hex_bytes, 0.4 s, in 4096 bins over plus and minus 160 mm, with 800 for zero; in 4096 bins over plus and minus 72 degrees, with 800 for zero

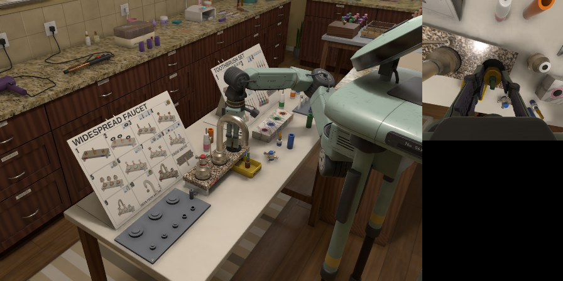R 89 717 1135, 0 100 0, 33 0 94, 34. Base. Camera 1664, 0 54 84, 100 0 0

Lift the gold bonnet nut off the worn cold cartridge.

7EF8105A37FF7FE7F8CC5800800800
